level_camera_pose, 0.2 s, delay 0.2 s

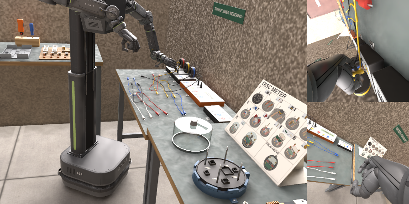R -83 374 1426, 1 100 0, 98 -1 -19, 12, tips 14 22 91, 14 56 91, 5 37 63, -8 34 56, -18 33 50. L 242 670 2204, 91 39 12, -17 10 98, 0, tips 13 -34 89, 15 -51 91, 5 -38 53, -9 -36 47, -19 -35 43. Base. Camera 731, 3 40 91, 100 -8 0
R479594607501600500598499481012t500500500i500500500m500500500r500500500l500500500 L561668801591539512483510598000t500500500i500500500m500500500r500500500l500500500 B500500500

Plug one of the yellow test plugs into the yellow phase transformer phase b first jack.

R479594607500600500598499481012r501500500l501500500 L560672801588546506482522596000t507476480i506525480
